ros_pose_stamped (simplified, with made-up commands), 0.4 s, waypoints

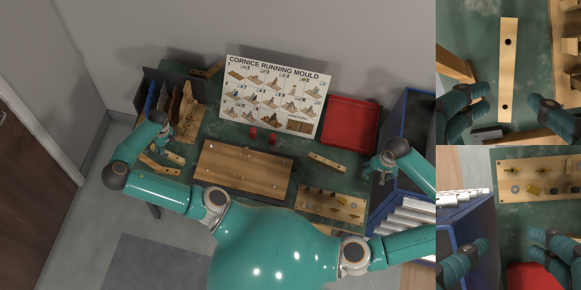R 411 -255 219, 1 0 -100, -8 100 -1, 40, tips 0 -29 146, 12 28 147, -12 28 147. L 307 533 90, 0 -1 -100, 99 -14 0, 39, tips 0 29 145, 12 -28 147, -12 -28 147. Base. Camera -332 9 1718, 40 19 -90, 36 -93 -3
right_pose: {position: {x: 0.4112, y: -0.2550, z: 0.2193}, orientation: {x: -0.040, y: 0.999, z: -0.002, w: 0.006}}
right_gripper: {position: 0.0397}
right_thumb: {thumb_x: 0.0000, thumb_y: -0.0288, thumb_z: 0.1457}
right_index: {index_x: 0.0115, index_y: 0.0280, index_z: 0.1469}
right_middle: {middle_x: -0.0115, middle_y: 0.0280, middle_z: 0.1469}
left_pose: {position: {x: 0.3072, y: 0.5333, z: 0.0895}, orientation: {x: 0.754, y: 0.657, z: -0.004, w: 0.006}}
left_gripper: {position: 0.0393}
left_thumb: {thumb_x: 0.0000, thumb_y: 0.0288, thumb_z: 0.1453}
left_index: {index_x: 0.0115, index_y: -0.0276, index_z: 0.1465}
left_middle: {middle_x: -0.0115, middle_y: -0.0276, middle_z: 0.1465}
base: {forward: 0.0000, left: 0.0000, turn_left: 0.000}

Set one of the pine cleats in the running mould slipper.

right_gripper: {position: 0.0401}
right_thumb: {thumb_x: 0.0000, thumb_y: -0.0290, thumb_z: 0.1458}
right_index: {index_x: 0.0115, index_y: 0.0284, index_z: 0.1470}
right_middle: {middle_x: -0.0115, middle_y: 0.0284, middle_z: 0.1470}
left_pose: {position: {x: 0.3070, y: 0.5333, z: 0.0754}, orientation: {x: 0.751, y: 0.661, z: -0.004, w: 0.006}}
left_gripper: {position: 0.0402}
left_thumb: {thumb_x: 0.0000, thumb_y: 0.0293, thumb_z: 0.1454}
left_index: {index_x: 0.0115, index_y: -0.0284, index_z: 0.1463}
left_middle: {middle_x: -0.0115, middle_y: -0.0284, middle_z: 0.1463}
